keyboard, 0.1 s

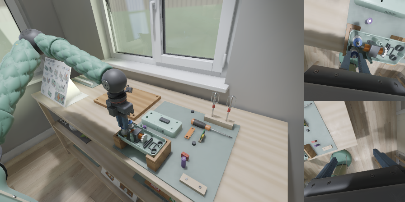R 308 236 126, 0 100 0, 74 0 -67, 110. L -155 426 481, -2 100 -2, 80 0 -60, 22. Base. Camera 553, -4 54 84, 100 7 0

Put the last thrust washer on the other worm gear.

L> z15
